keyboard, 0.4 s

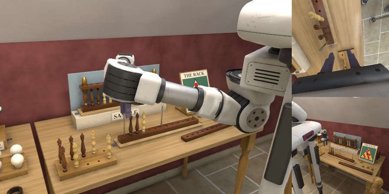R -75 443 944, -1 100 1, 49 1 -87, 40. Base. Camera 635, 1 36 93, 100 -3 0

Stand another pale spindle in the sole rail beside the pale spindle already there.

> a47 f11 s70
